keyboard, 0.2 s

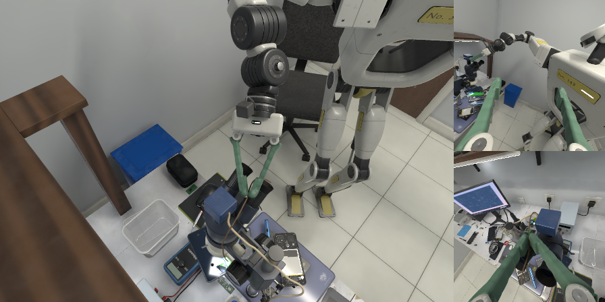R 73 520 282, -9 63 -77, -96 14 22, 0. L 688 326 444, -86 16 49, 48 -12 87, 124. Camera 960, 4 81 59, 100 -5 0

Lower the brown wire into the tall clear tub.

R> x1
